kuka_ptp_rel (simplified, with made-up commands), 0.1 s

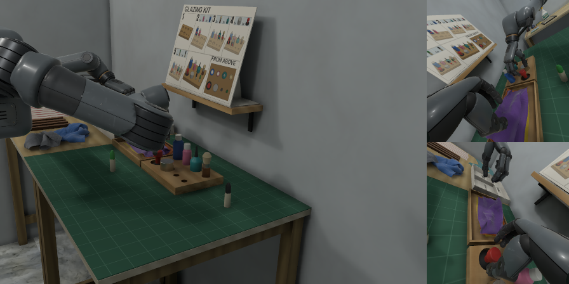R joints 54 45 -69 111 49 -53 29, 534 30 80, 0 0 -100, 61 79 0, 46, tips 17 16 124, 26 78 124, 6 78 125, -13 40 62. L joints 4 65 -2 117 94 -58 -33, 528 272 147, 15 -21 -97, -55 79 -25, 28, tips 17 -24 123, 26 -69 125, 6 -69 124, -13 -40 66. Torso joints 650. Base. Camera -39 -1109 531, 55 77 -32, 82 -56 5

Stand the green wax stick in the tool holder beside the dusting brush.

R: PTP_REL {A1 0.47, A2 0.35, A3 0.57, A4 1.79, A5 0.05, A6 -1.73, A7 1.35}
R: GRIP(46.5)
L: GRIP(28.3)
